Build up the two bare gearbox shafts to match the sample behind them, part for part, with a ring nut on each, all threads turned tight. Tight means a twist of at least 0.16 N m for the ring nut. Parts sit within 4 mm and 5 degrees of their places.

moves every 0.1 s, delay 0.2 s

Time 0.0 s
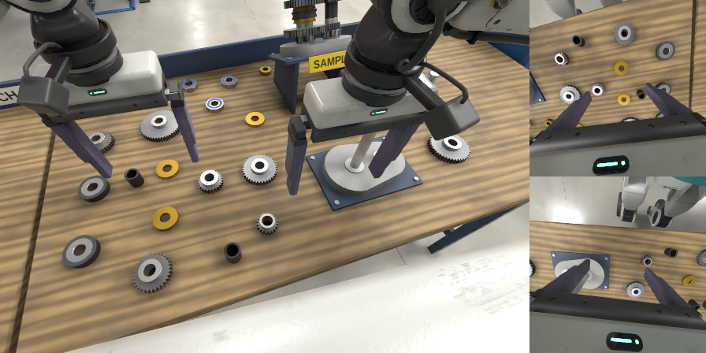C556 R530583307500600500403500478128e605526308 L456583315500600500403500477128e394529275 E487556

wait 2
L499500502501500500500
L497501506503500501500
L494501509505499502500
L492501513507499503500
L491500517509500503500e497494497
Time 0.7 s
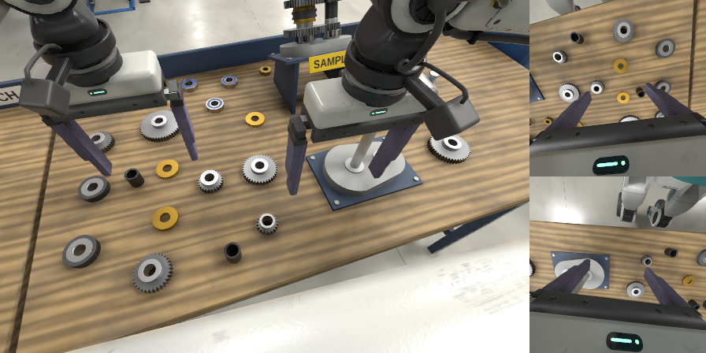C556 R530583307500600500403500478128e605526308 L455584317499600503403500477128e394529274 E487556

L489499520511500504500e495491495
L487497523513500504500e494492494
L485495526514500505500e494494494
L483492529516501506500e493494493
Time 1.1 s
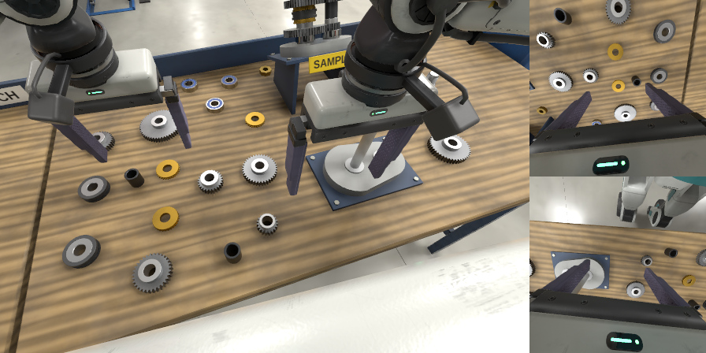C556 R530583307500600500403500477128e605526308 L451583325494598517403498477128e393527273 E487556

L483490530518502506500e493493492
L483486532520503507500e492492491
L483481532521504507500e492492490
L484476532521506508500e491492489
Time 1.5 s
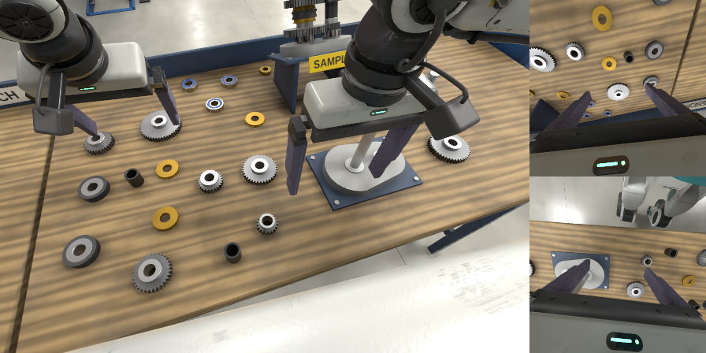C556 R530583307500600500403500477128e605526308 L444580337486590541403495478128e390524270 E487556

L486472531522507509500e492491489
L489468528523509509500e491492487
L494464525523511510500e489492485
L498461521523512511500e490491485
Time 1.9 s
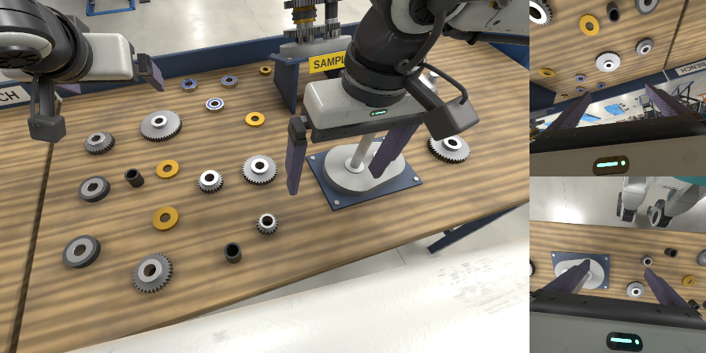C556 R530583307500600500403500478128e605526308 L437569351481570569402489485128e386520266 E487556

L504459515523514512500e490492484
L510458509523516513500e490492483
L516459502522518513500e491491482
L522461494521519514500e491492481
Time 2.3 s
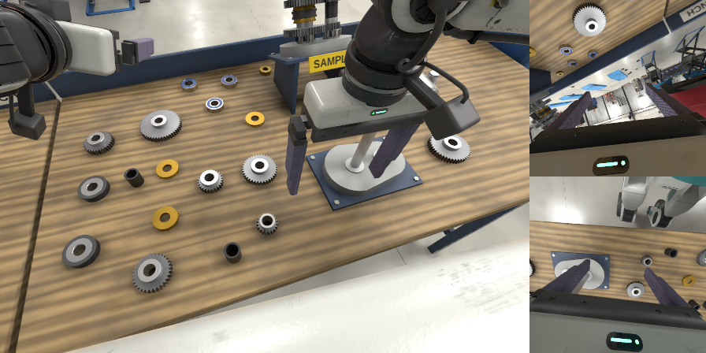C556 R530583307500600500403500478128e605526308 L438551359489539591403475498128e382517259 E487556

L528464487520520516500e489496480
L533467481519522518500e489499479
L535470478519525521500e489500476
L531475480518525525500e488507475
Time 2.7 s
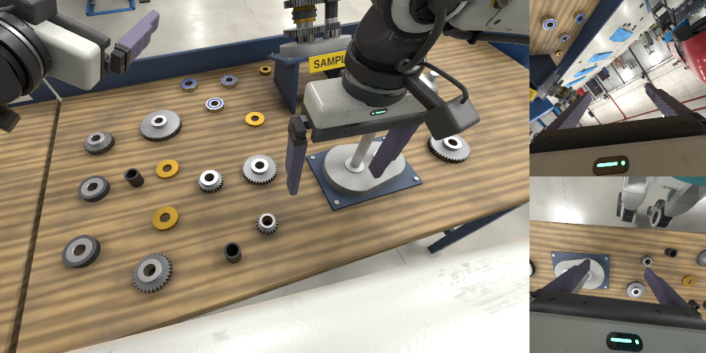C556 R530583307500600500403500478128e605526308 L448535356512509599414452515128e378513251 E487556

L519481486516521527500e488514476
L506485492515517527500e489515477
L497489494515514527500e490516478
L491492492515512528500e491518478
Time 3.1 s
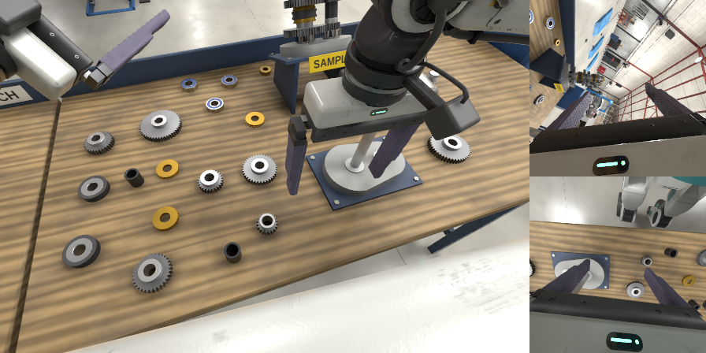C556 R530583307500600500403500478128e605526308 L459525348547496588450416522128e372517238 E487556

L486497489515512528500
L484499486515512528500
L486503483515513529500
L490505479515514530500
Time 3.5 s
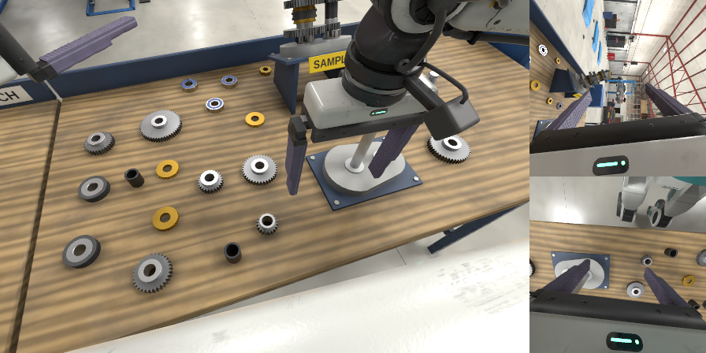C556 R530583307500600500403500478128e605526308 L454523344561500579488401509128e369522231 E487556

L494507477514515530500
L496509475512516531500
L495512475510516531500
L491515476508514530500
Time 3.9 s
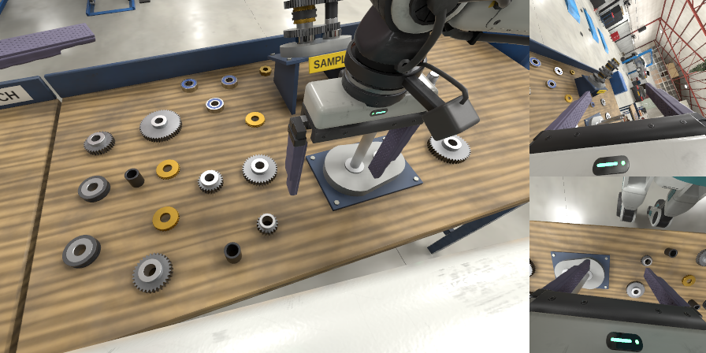C556 R530583307500600500403500478128e605526308 L450525335574515566532407484128e368525224 E487556

L486517478507513530500
L479518480505512529500
L474517482504511528500e500499500
L470515484503509526500
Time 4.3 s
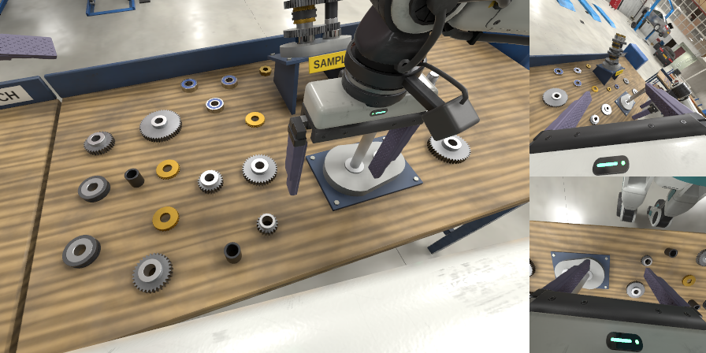C556 R530583307500600500403500478128e605526308 L443533324572545553568437462128e368523221 E487556

L468514485501507524500
L467511485499506523500
L466509485499505521500
L466507486498504519500
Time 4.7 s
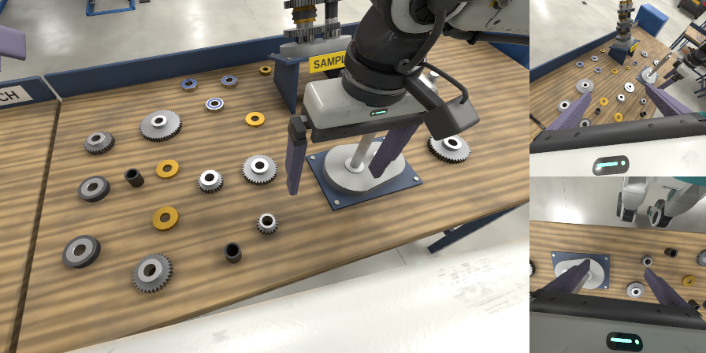C556 R530583307500600500403500478128e605526308 L431538318559565548580463452128e368523220 E487556

L467505487498503517500
L470503488498502515500
L473502489497501513500
L476501489497501511500
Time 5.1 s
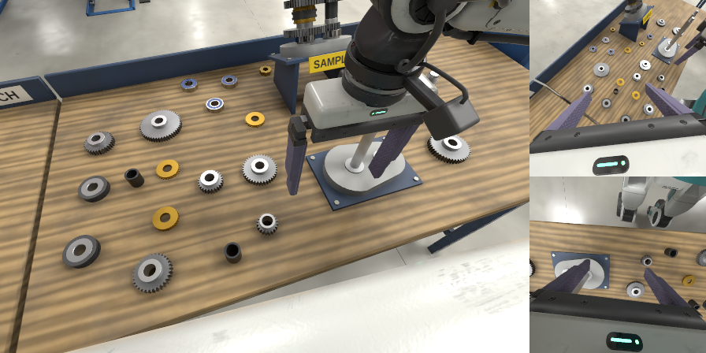C556 R530583307500600500403500477128e605526308 L417541312541580543584485448128e368521219 E487556

L480500491498501509500
L484500492498500508500e500501502
L487500494498500506500e500502504
L491500496498500504500
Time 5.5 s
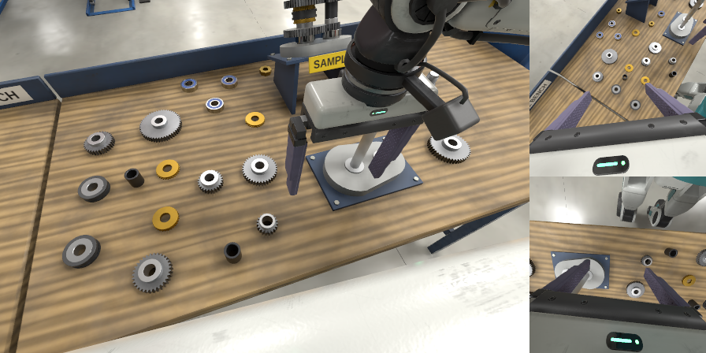C556 R530583307500600500403500478128e605526308 L407541307529587540585497447128e368521218 E487556

L495500497499500502500
L499500499
hold
hold
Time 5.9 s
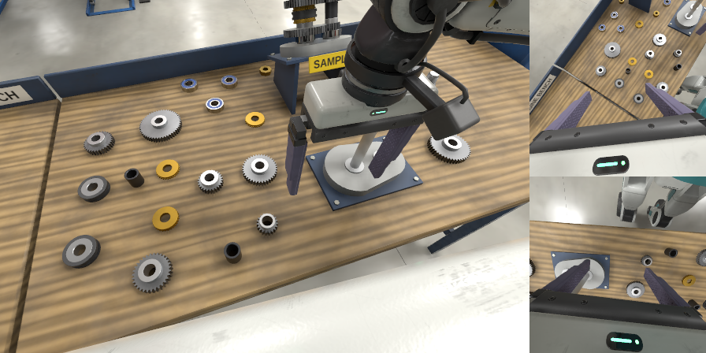C556 R530583307500600500403500478128e605526308 L403541305524589539585500447128e368521219 E487556

B500500498
B500500494
B500500487
B500500480
B500500473
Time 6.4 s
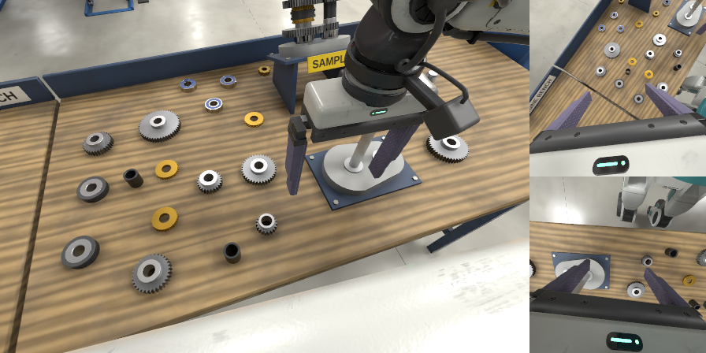C556 R530583307500600500403500478128e605526308 L403541306524589539585500447128e368521219 E487556

B500500466
R501500500 B500500460
L501500501 B500500454
B500500448
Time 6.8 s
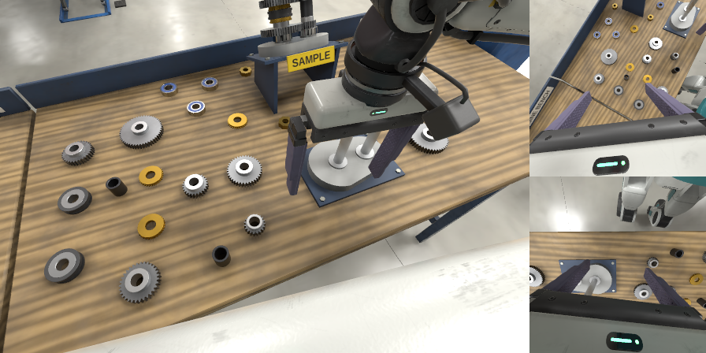C556 R530583307500600500403500478128e606526306 L403541306524589539585500447128e368521221 E487556

B500500443
B500500438
B500500434
B500500430
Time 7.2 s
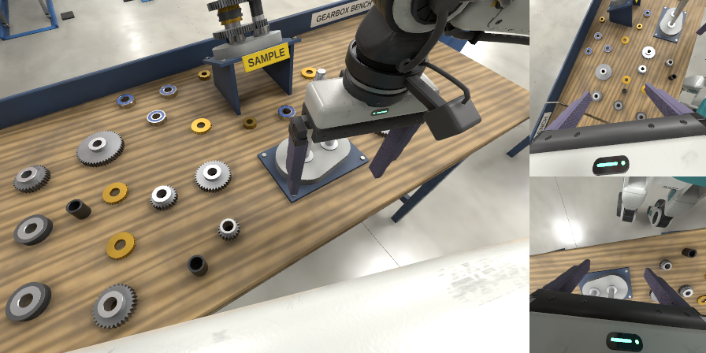C556 R530583307500600500403500478128e605526308 L404541306524589538585500447128e368521219 E487556

B500500426
B500500422
R501500500 B500500420
L501499501 B500500419
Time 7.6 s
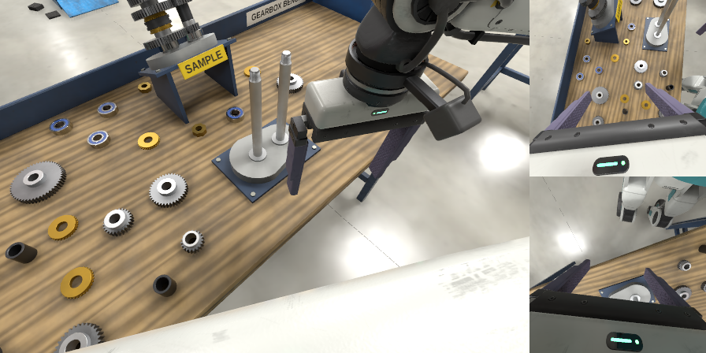C556 R530583307500600500403500478128e605526308 L404541306524589538585500447128e368521219 E487556

B500500417
L500500500 B500500416
B500500416
B500500416
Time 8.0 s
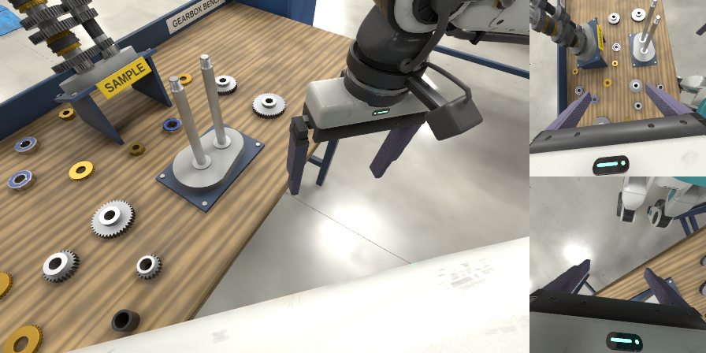C556 R531583307500600500403500478128e608526304 L404541306524589538585500447128e368521224 E487556

B500500417
B500500419
B500500421
B500500424
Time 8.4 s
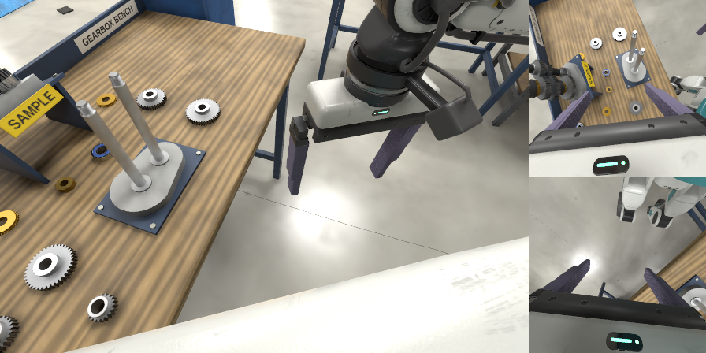C556 R530583307500600500403500478128e605526307 L404541306524589538585500447128e368521220 E487556

B500500427
B500500431
B500500435
B500500439
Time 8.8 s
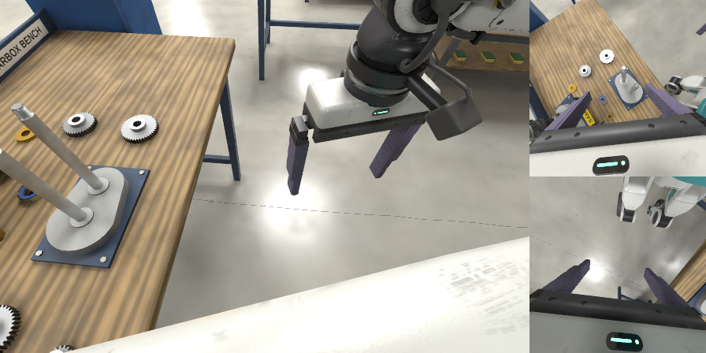C556 R530583307500600500403500478128e607526305 L404541306524589538585500447128e368521223 E487556

B500500444
R499500500 B500500450
L499500499 B500500456
B500500462
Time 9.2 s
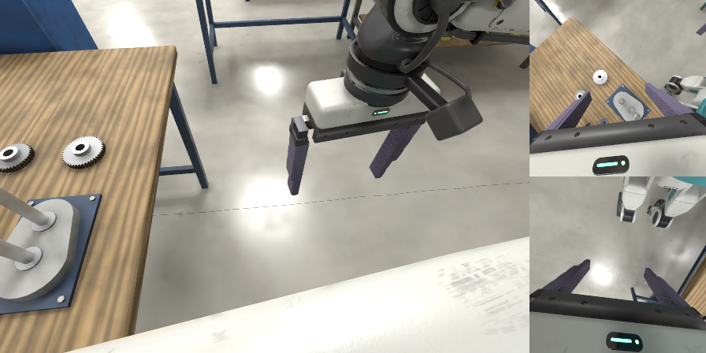C556 R530583307500600500403500478128e605526307 L404541306524589538585500447128e368521220 E487556

B500500469
B500500475
B500500482
R499500500 L499500499 B500500489
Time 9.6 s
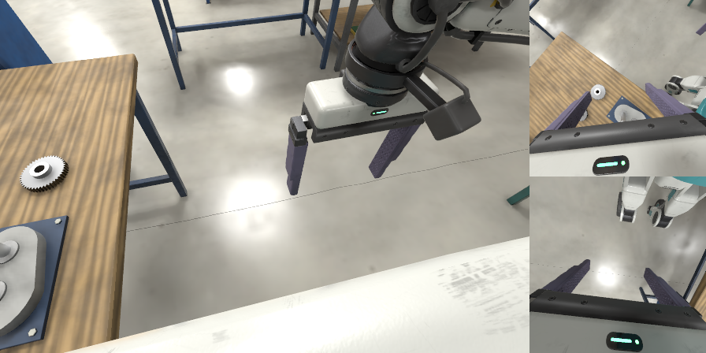C556 R530583307500600500403500477128e605526308 L404541306524589538585500447128e368521219 E487556

B501500496
B508500499
B522500500
B538500500
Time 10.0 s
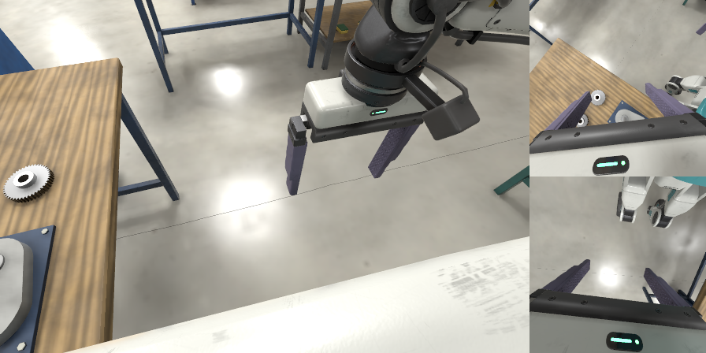C556 R530583307500600500403500477128e605526308 L403541306524589538585500447128e368521219 E487556

B550500500
B556500500
B556500500
B551500500
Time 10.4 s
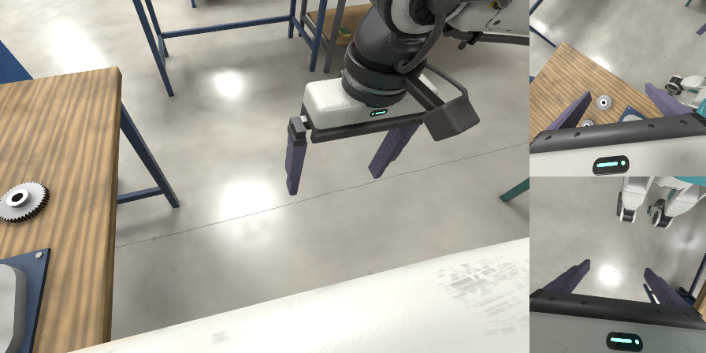C556 R530583307500600500403500478128e605526308 L403541306524589539585500447128e368521219 E487556

B542500500
B529500500
B513500500
B502500503
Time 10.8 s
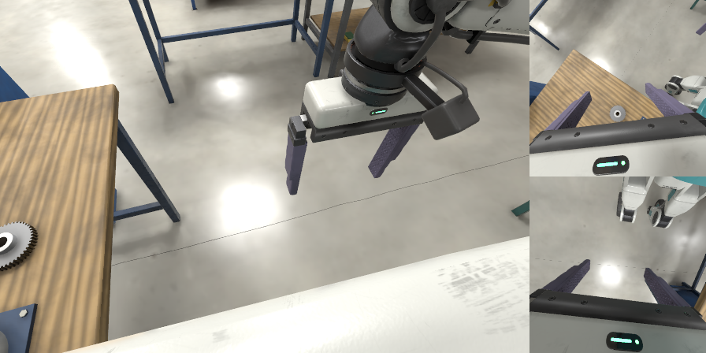C556 R530583307500600500403500478128e604526308 L403541306524589538585500447128e368521220 E487556

B498500511
B498500520
B500500530
L499500499 B501500539
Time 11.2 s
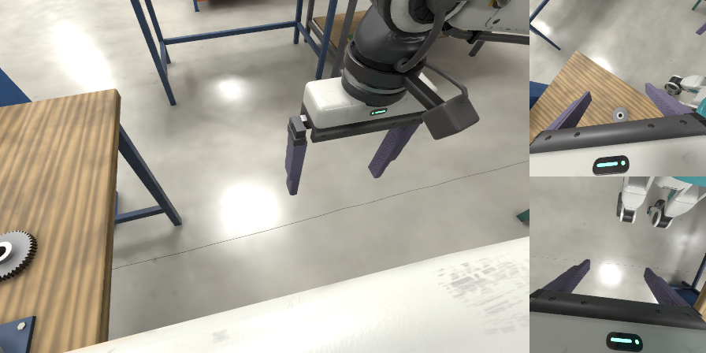C556 R530583307500600500403500477128e604526308 L403541306524589538585500447128e368521219 E487556

B501500547
R499500500 B500500554
B500500561
B500500567
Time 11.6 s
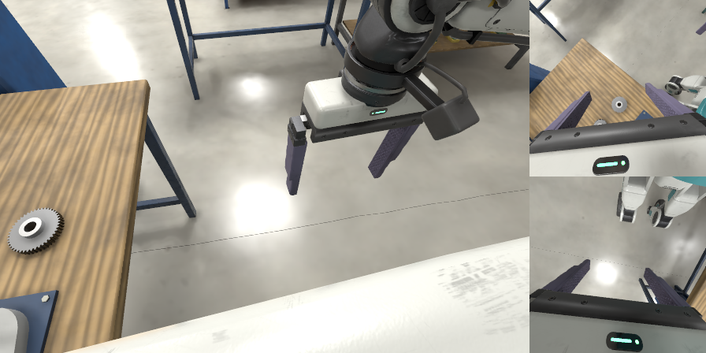C556 R530583307500600500403500477128e604526308 L403541305524589539585500447128e368521219 E487556

B500500571
B500500575
L499500499 B500500579
B500500581
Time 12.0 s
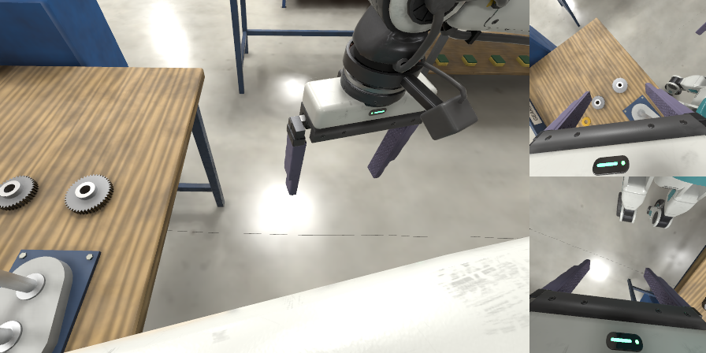C556 R530583307500600500403500478128e604526308 L403541305524589539585500447128e368521219 E487556

B500500581
B500500580
B500500578
B500500576
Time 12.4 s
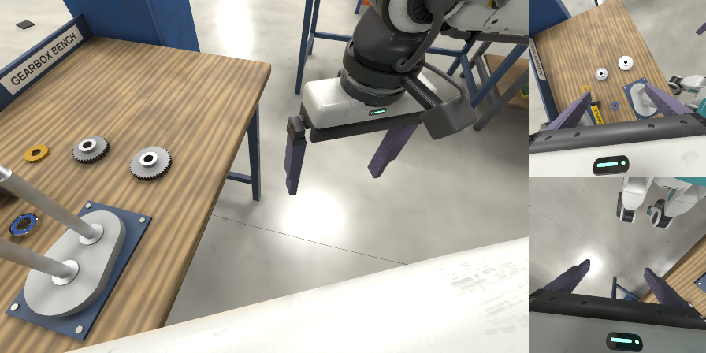C556 R530583307500600500403500477128e604526308 L403541305524589539585500447128e368521218 E487556

B500500573
L501500500 B500500568
B500500562
B500500555
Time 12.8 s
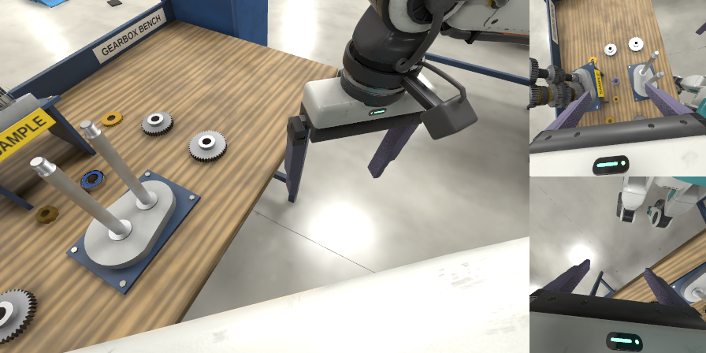C556 R530583307500600500403500477128e604526308 L403541305524589539585500447128e368521218 E487556

B500500548
L500500501 B500500540
B500500532
L501500501 B500500523
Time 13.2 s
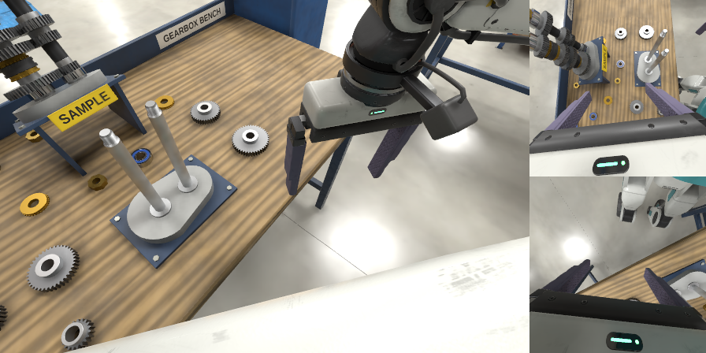C556 R530583307500600500403500478128e604526308 L403541305524589539585500447128e368521219 E487556

R501500500 B500500513
L501500501
hold
hold
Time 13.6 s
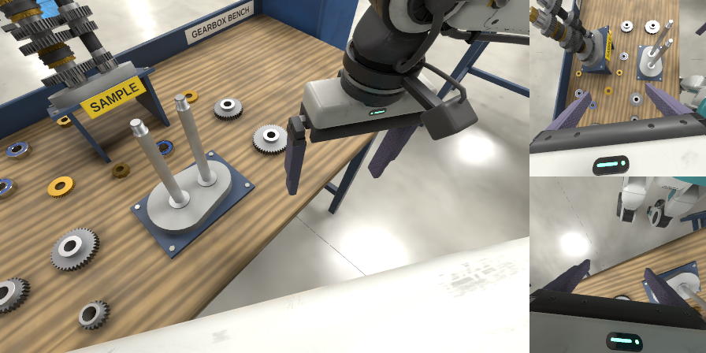C556 R530583307500600500403500478128e604526308 L403541305524589539585500447128e368521219 E487556

hold
hold
R500503500e500503500 L500503500e500503500
R500511500e500511500 L500511500e500511500
R500518500e500518500 L500518500e500518500
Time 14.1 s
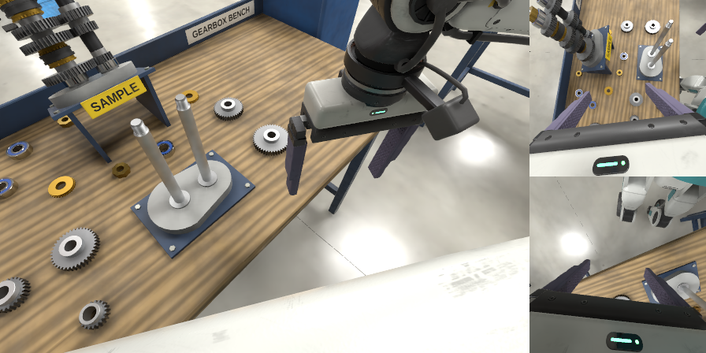C556 R530583307500600500403500477128e605527308 L403541306524589539585500447128e368522219 E487556

R500520500e500520500 L500520500e500520500
R500516500e500516500 L500516500e500517500
R500508500e500509500 L500508500e500509501
hold
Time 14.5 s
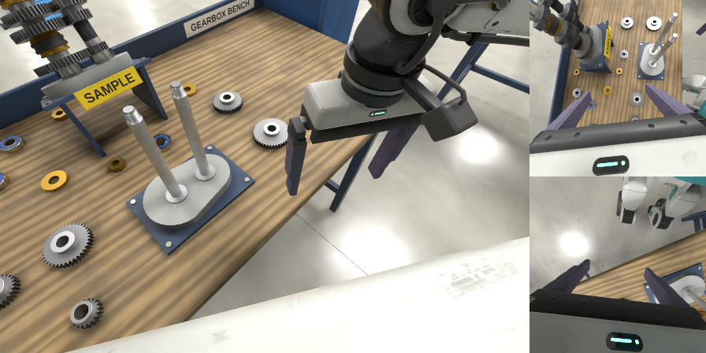C556 R530584307500600500403500477128e605527308 L403541306524589538585500447128e368521219 E487556

hold
hold
hold
hold
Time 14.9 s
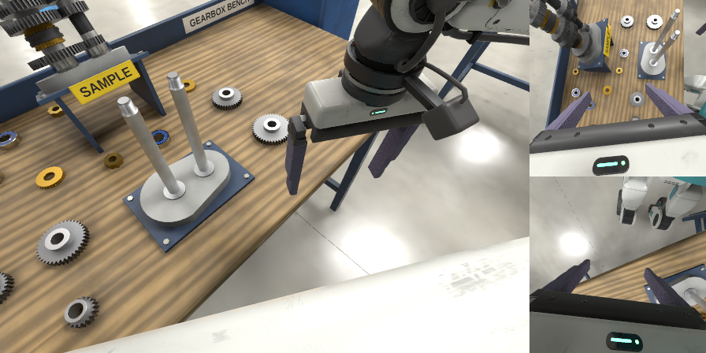C556 R530583307500600500403500478128e605527308 L403541306524589539585500447128e368521219 E487556

E513496
E539488
E573478
E604469
E626462
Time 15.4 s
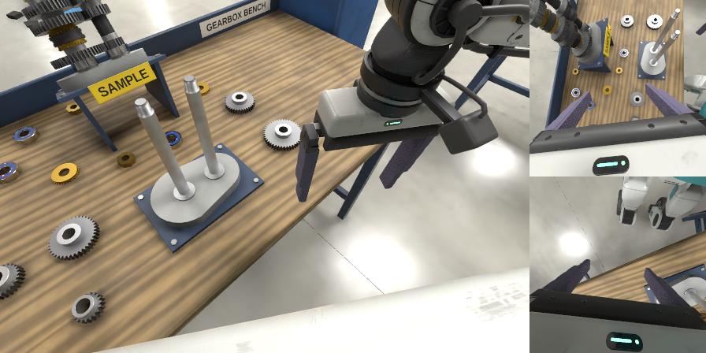C554 R536584304500600500401500486128e611527298 L410542314527589536580500440128e367522231 E492555

E633460
E625462
E603469
E570479
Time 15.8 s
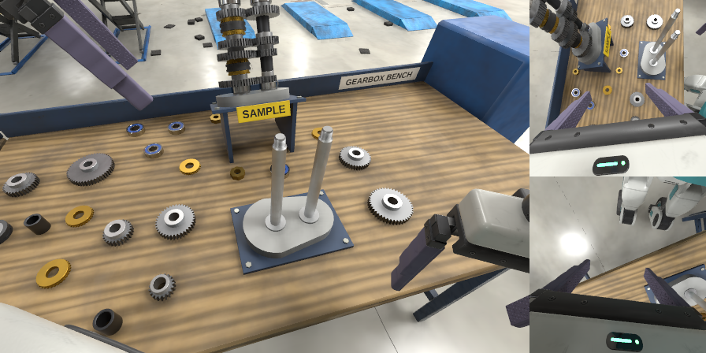C545 R567587275500600500408500538128e628530232 L463544347542589517539500408128e384525297 E522546

hold
hold
hold
hold
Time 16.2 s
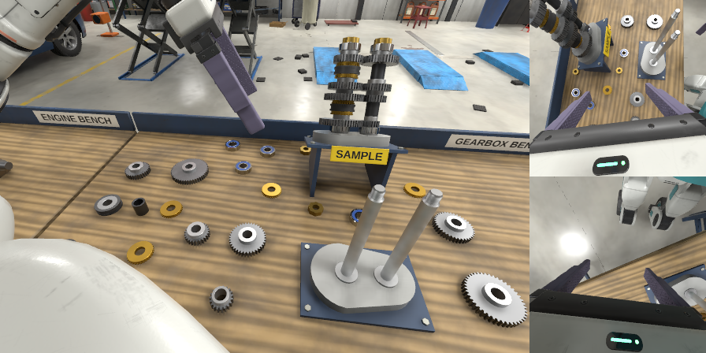C540 R577588252500600500423500564128e623532194 L499546352545589504509500400128e409526328 E540540

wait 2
R500498500500501500500 L500502501
R500490501500505500500 L498512508500502499500
R501480503500510500500 L496524517500504498500
R503475506500514500500 L495534524500505498500
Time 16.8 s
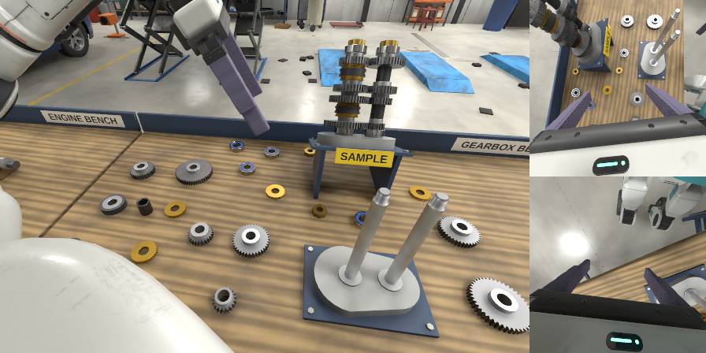C540 R577588252500600500424500565128e623532192 L501546352545589504508500400128e410527329 E540540

R506474509500516500500 L495539528500506498500
R509477513500517500500 L494542529500506497500
R512482517499517500500 L493542529501506497500
R516488521499517500500 L494542530501506497500
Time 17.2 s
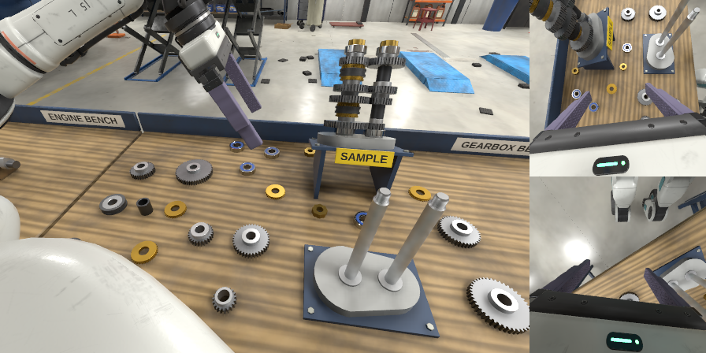C540 R579578254500600500438500578128e622527194 L499560362548588500501499400128e407531327 E540540

R520492524500518500500 L494542530500506498460
R523497527501518500500e497496512 L494542529500505498460
R525501530501517499500e496495515 L494542529501505498460
R525503531500517499500 L494542529501506497500
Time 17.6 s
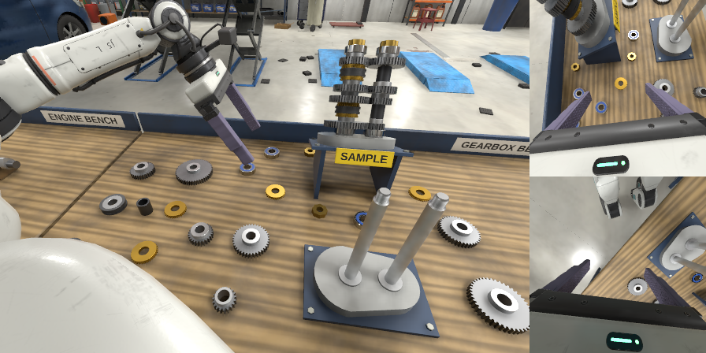C540 R586572263499600499461500592128e621524200 L496578375551586495491499400128e407534328 E540540

R526502532500517499500 L494541528500506498460e519507512
R526503532501517499500 L495534524500505498473e520507511
R527503532501518499500 L497524518e517505510
R526505532501518500500 L498513509501501500500e509504505
